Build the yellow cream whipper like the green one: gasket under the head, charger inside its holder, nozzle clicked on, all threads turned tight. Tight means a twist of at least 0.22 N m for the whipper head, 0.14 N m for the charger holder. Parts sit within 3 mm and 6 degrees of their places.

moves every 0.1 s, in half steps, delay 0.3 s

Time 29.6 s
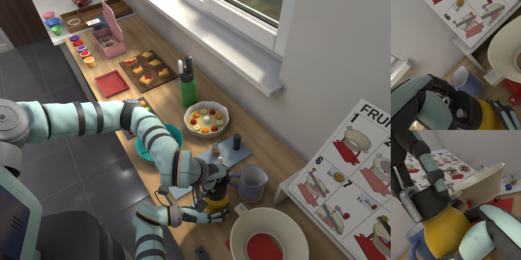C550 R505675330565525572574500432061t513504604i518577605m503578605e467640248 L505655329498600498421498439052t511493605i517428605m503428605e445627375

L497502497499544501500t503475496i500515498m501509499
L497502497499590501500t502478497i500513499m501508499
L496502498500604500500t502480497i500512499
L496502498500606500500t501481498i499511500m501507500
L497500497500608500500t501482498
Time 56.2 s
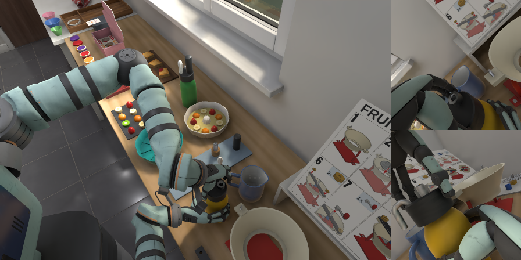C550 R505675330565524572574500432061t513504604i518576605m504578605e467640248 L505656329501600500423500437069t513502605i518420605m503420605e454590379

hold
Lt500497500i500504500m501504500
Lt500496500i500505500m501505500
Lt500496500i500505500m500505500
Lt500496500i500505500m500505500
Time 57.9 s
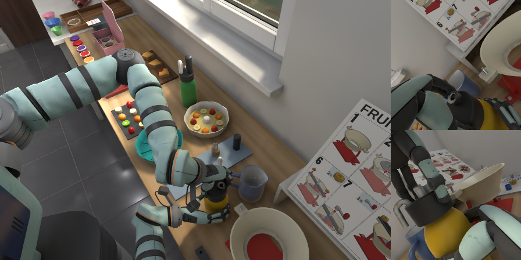C550 R505675330565524572574500432061t514504604i518576605m503578605e467640248 L505656329500600500409500459054t513495605i518429605m503429605e452591382

L496498496499606501500
L497498497499598501500
L500498497499590499500e500508500
L500498500499594499500e506546495
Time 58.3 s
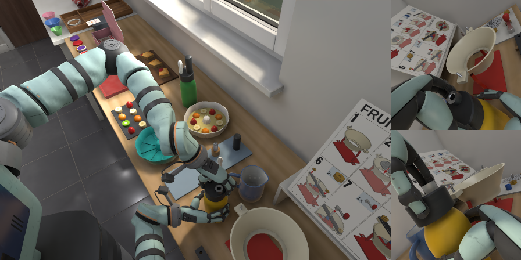C550 R505675330566524571574500432061t513504604i518576605m503578605e467640248 L505656329499600501404499528054t514495605i518429605m503429605e441591393

L497496500499602501500
L496496498499606501500
L497496497499606501500t498486500
L497496497500606500500
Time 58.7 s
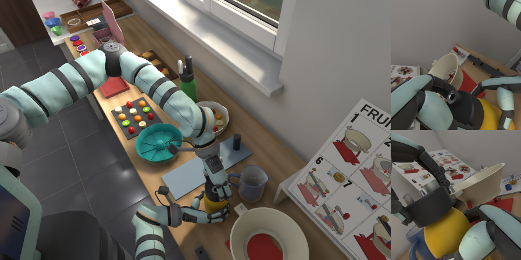C550 R505675330566524571574500432061t513504604i518576605m504578605e467640248 L505657329500600501456499590054t514495605i518428605m503429605e440593394

L497496497500606500500
L497496497500590500500
L497496497501568499500
L497498500503540500500
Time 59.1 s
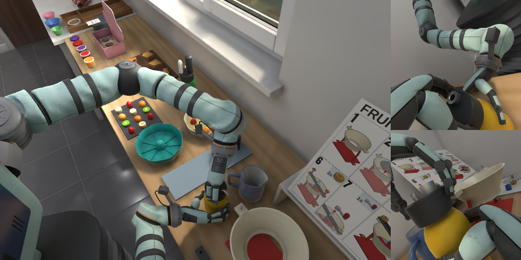C550 R505675330566525571574500432061t513504604i518576605m504578605e467640248 L504656329500600500536500593054t512495605i518429605m503429605e450601383

Rt502543490
hold
hold
L497494497500502500500t500488499i500508500m500504499
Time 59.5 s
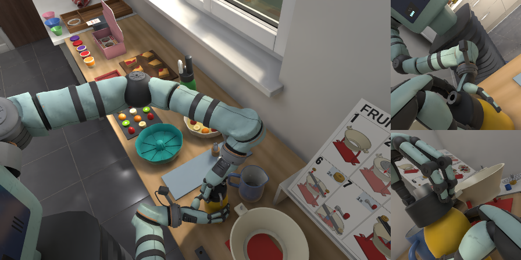C550 R505675330566525571574500432061t514504604i518576605m503578605e467640248 L505656329500600500572500570054t512495605i518429605m503429605e458602372

L497492497500500500500t500495500i500503500m500502500
L497480497500486500500t500501500i500499500m500499500
L497466497500470500500i500499500m500499500e489478524
L499458499501448499500t500501500i500498500m500498500
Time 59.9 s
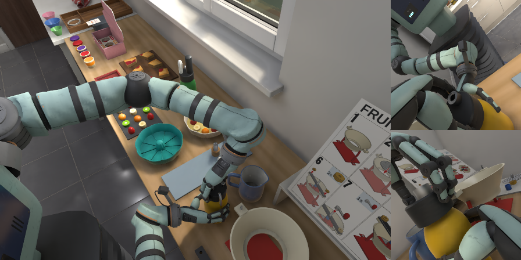C550 R505675330566525571574500432061t513504604i518576605m503578605e467640248 L504656329500600500572500569054t512496605i518429605m503429605e458602371

L499458499501426499500t500502500i500498500m500498500
L497474497500408500500t500506500i500492500m500492500
L499490499499396501500t500504500
L499498499499392499500i500495500e445472556
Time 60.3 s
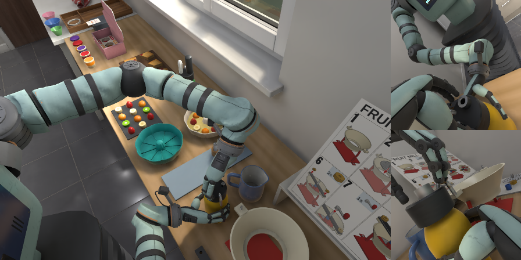C550 R505675330565524572574500432061t513504604i518576605m503578605e467639248 L505650329500600501547499588057t512497605i518427605m503427605e455598377

L500498497500392497500t501500500
L500498497499398499500
L497498497499404499500
L497500497500406500500
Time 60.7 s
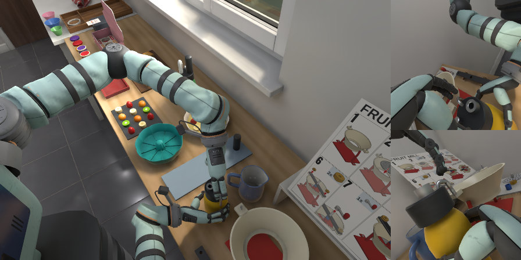C550 R505675330565525572574500433061t513504604i518576605m503578605e467639248 L505648329499600501481499598069t512501605i518420605m503420605e443593391

L499504496500408500500
L500510497499404499500
L501516499500396497500
L501522499501392499500
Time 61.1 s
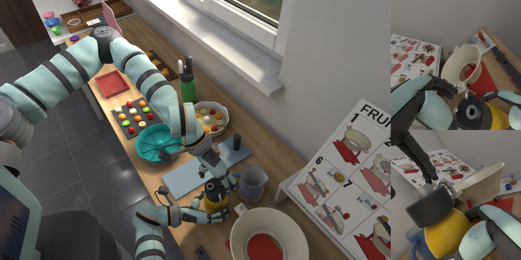C550 R505675330565524572574500432061t513504604i518576605m503578605e467639248 L504649329498600501414498551069t513501605i518420605m503420605e439582394

L501528499501390499500
L500524497503412497500
L499512499504456499500
L497500500503488500500
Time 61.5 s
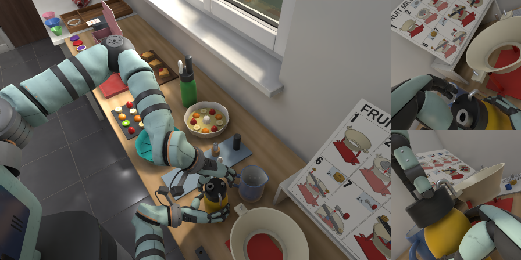C550 R505675330565525572574500432061t513504604i518576605m503578605e467639248 L505654329499600499403499475069t513501605i518420605m503420605e446585388

hold
L499498499
Lt500496500i500506500m500505500
hold
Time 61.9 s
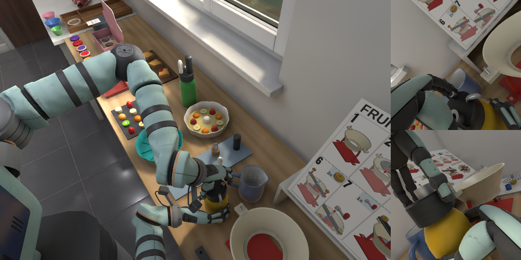C550 R505675330565524572574500432061t513504604i518576605m503578605e467639248 L505656329500600500415500447069t513501605i518420605m503420605e453587380

Li500506500m500505500
Lt500497500i500506500m500505500
Lt500501500i500506500m500505500
Li500505500m500505500
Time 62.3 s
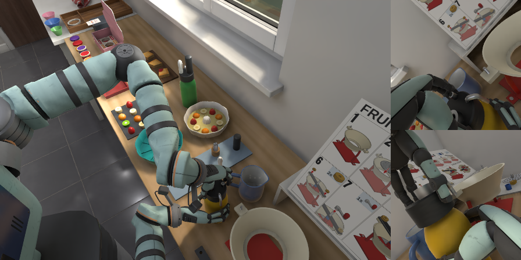C550 R505675330565524572574500433061t513504604i518576605m503578605e467639248 L505656329500600500415500447062t513498605i518424605m503423605e454587380

Li499500500m500505500
L497496497t500501500i500499500m500505500
Lt500495500i500504500m500501500
Lt500481500i500513499m500505499
Lt501468497i499521497m501510498
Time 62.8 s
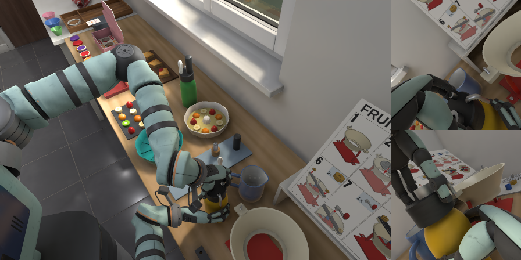C550 R505675330565524572574500433061t513504604i518576605m503578605e467639248 L505656329500600500415500447057t513499605i518429605m503429605e454587380

Lt502466495i499523496m501512497
L497498497500520500500t502466494i499524495m501513497
L497498497500564500500i499523495e466506542
L499498499500596500500
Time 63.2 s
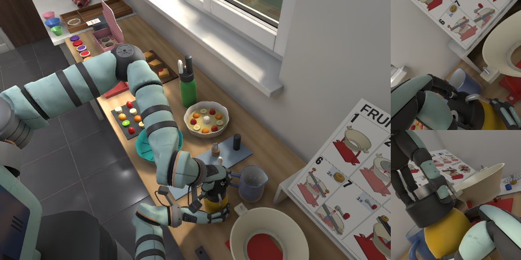C550 R505675330565524572574500432061t513504604i518576605m504578605e467639248 L505656329500600500415500447053t513496605i518431605m503430605e454587380

L497498500500608500500
L496498498500606500500
L497498497500594500500e475476520
L499498496497584500500
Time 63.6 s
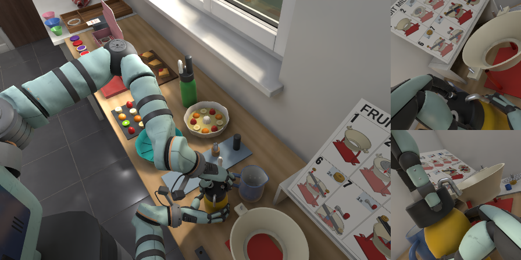C550 R505675330566524571574500432061t513504604i518576605m504578605e467640248 L505657329499600500401499486052t514496605i518431605m503431605e447588387

L500498497499580499500
L500496500499578499500e501530501
L500496500500578500500
L499498499499590501500
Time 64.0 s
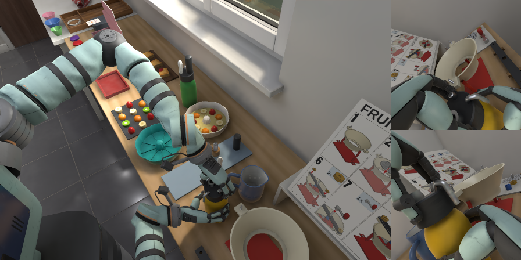C550 R505675330566524571574500432061t513504604i518576605m504578605e467640248 L505657329499600501422499562052t514496605i518431605m503431605e441584392

L497498497497602500500
L496498496497598500500t499466494
L497498497499586501500
L497496497500554500500t495466494m501511498
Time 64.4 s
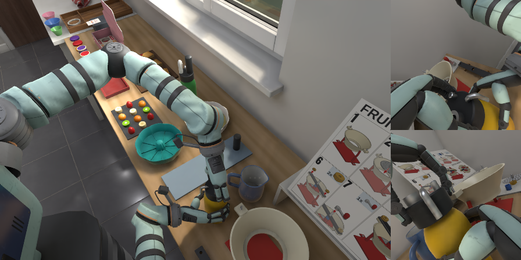C550 R505675330566525571574500432061t513504604i518576605m504578605e467640248 L505657329500600501476499597052t515496605i518431605m503431605e443592391

L497496497500520500500
L496498498500506500500t492466494
hold
Lt496473496i501519497m501509498
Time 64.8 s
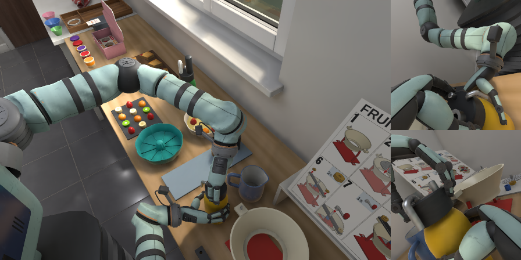C550 R505675330566525571573500432060t513504604i518576605m504578604e467640248 L505657329500600500526500597052t519496605i516431605m503432605e450599383

L499496499t497489500i501507500m501503500
L499494499t500501500i500499500m500499500
Lm500499500
L499490499t499502500i500499500m500498500
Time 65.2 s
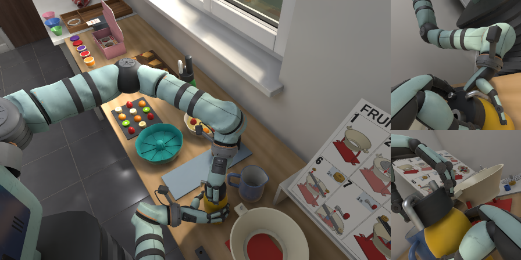C550 R505675330566525571573500432060t513504604i518576605m504577604e467640248 L505657329500600500526500596052t519496605i517431605m502432605e451599383

L497470497t499502500i500499500m500498500
L497448500501500499500t499505500i500495500m500494500
L497440508502490490500t497506500i500490500m501491500
L496444522502476479500t496503500i501492500e459460544
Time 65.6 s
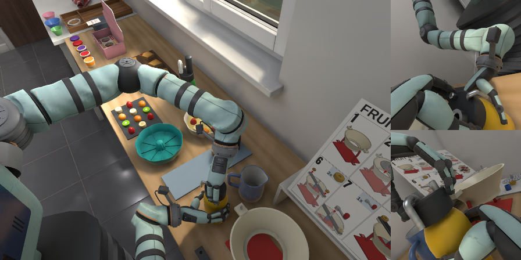C550 R505675330566525571573500432060t513504604i518576605m504577604e467640248 L505655329500600500527500596057t519498605i517428605m502429605e451599383

L495474548503466470500t496499500i501497500
L496506569500462467500t497498500
L497524576497460467500
L500528579494456470500t498500500
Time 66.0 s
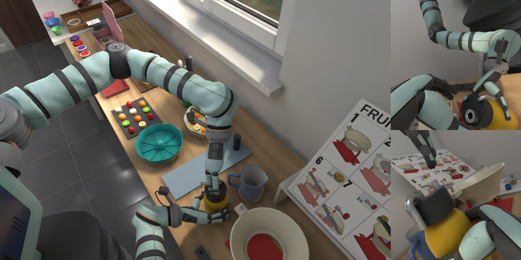C550 R505675330565524572574500432060t513504604i517576605m503577604e467640248 L505644333511599502515496599071t516503605i517419605m503421605e446591389

L501530581490454477500
L501530581485452484500
L502528582482452495500e453506519
Rt504542490i499472497m500485499 L504528584481452506500
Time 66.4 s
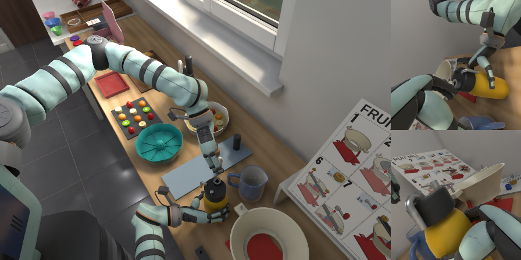C550 R505675330565524572574500433060t513504604i518576605m503578604e467639248 L506650351532594507481500598069t513502605i517420605m503420605e428592401

L505528582482452516500
L505528577483456523500
L504538567488458528500
L506546554490460531500
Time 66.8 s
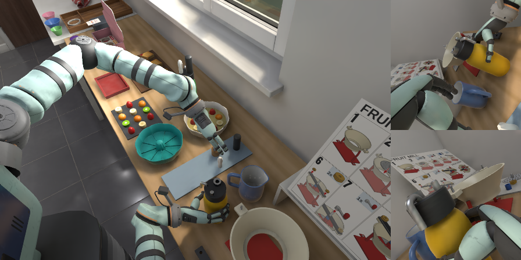C550 R505675330565524572574500433060t513504604i517576605m503578605e467640248 L506656367532595506451511586069t513502605i518420605m503420605e417594406

L504550534492468527500
L502548514495476521500
L500528503498486513500
L499506499
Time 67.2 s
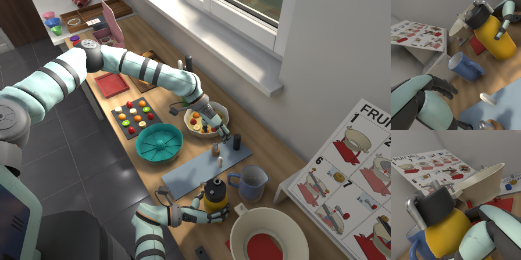C550 R505675330565524572574500433060t513504604i517576605m503577605e467640248 L507665383510599502423506564069t513502605i518420605m503420605e419597405

hold
hold
hold
hold
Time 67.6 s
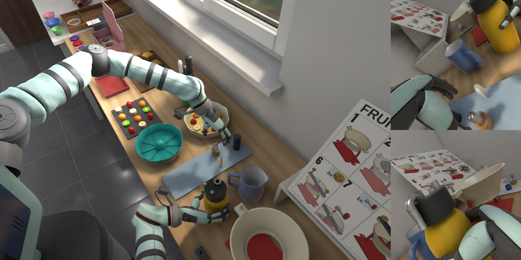C550 R505675330565524572574500432060t513504604i517576605m503577605e467640248 L507673385499600500416500555069t513502605i518420605m503420605e422599404

L502496496
hold
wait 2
L497518500t500497500i500504500m500505500
L497542503499498499500t500492500i500510500m500511500
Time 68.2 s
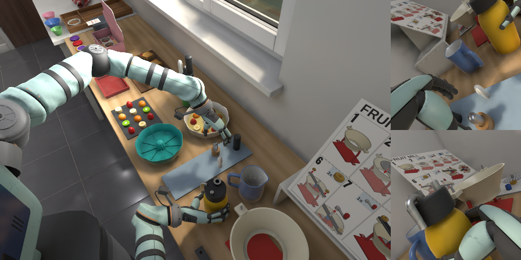C550 R505675330565524572574500432060t513504604i517576605m503577605e467640248 L508673385500600500416500555069t513502605i518420605m503420605e423599403

L499548501t500490500i500511500m500512500e510530491
L499542499501500499500t500491499i500511500m500512500
L497522497t500492499i500511500m500510500
Lt500491500i500505500m500505500
